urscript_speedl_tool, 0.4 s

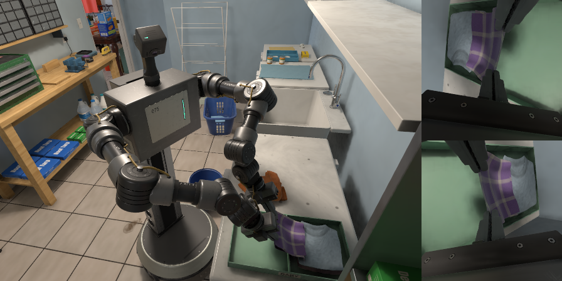R 179 762 491, 57 81 10, 82 -55 -16, 3. L 197 762 580, 49 82 -31, -82 55 17, 2. Base. Camera 1713, -3 58 81, 100 4 0

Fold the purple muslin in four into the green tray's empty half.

speedl(in_tool([0.001, -0.060, 0.000, 0.06, 0.00, 0.01]), a=5) # right
rq_move(245) # right
speedl(in_tool([-0.001, 0.060, 0.001, -0.05, 0.00, -0.01]), a=5) # left
rq_move(255) # left
set_base([0.000, 0.000, 0.000])
